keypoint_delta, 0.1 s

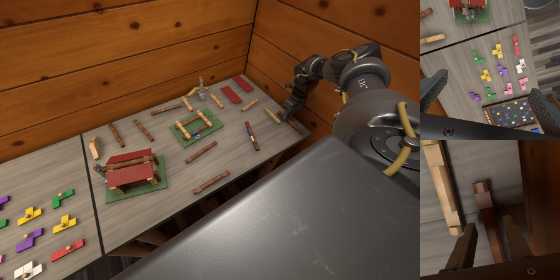R 413 664 626, 0 100 1, 85 0 52, 36. L -497 236 158, 0 100 0, 0 0 -100, 110. Base. Camera 1500, 0 82 57, 100 0 0

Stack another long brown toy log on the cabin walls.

R500515500500500502500500502 L500500500 B500500500
